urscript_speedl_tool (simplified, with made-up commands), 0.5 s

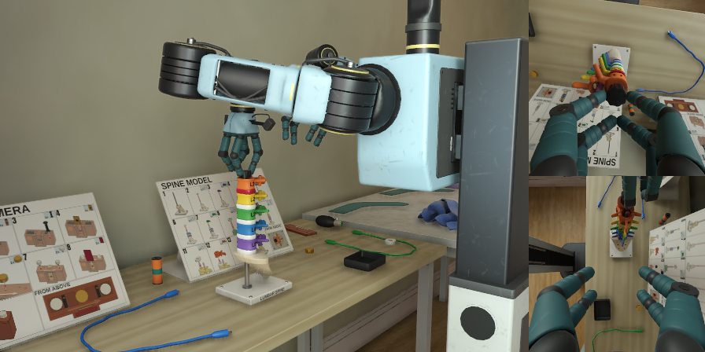R 95 95 1314, -26 92 -29, -74 0 67, 57, tips 19 -37 131, 19 37 131, -19 37 131, -19 -37 131. L -61 157 1203, -7 100 5, -60 0 -80, 24, tips 18 19 131, 19 -21 131, -19 -7 127, -19 7 127. Base. Camera 466, 0 15 99, 100 1 0

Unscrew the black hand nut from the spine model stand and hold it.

right: speedl(in_tool([0.001, 0.000, 0.000, 0.00, 0.00, 0.00]), a=5)
right: rq_move(122)
right: set_thumb([0.000, 0.000, 0.000])
right: set_index([0.000, 0.000, 0.000])
right: set_middle([0.000, 0.000, 0.000])
right: set_ring([0.000, 0.000, 0.000])
left: speedl(in_tool([0.000, 0.002, 0.001, -0.01, 0.00, -0.05]), a=5)
left: rq_move(174)
left: set_thumb([0.000, 0.016, 0.002])
left: set_index([0.000, -0.022, 0.002])
left: set_middle([0.000, -0.034, 0.007])
left: set_ring([0.000, 0.031, 0.007])
set_base([0.000, 0.000, 0.000])
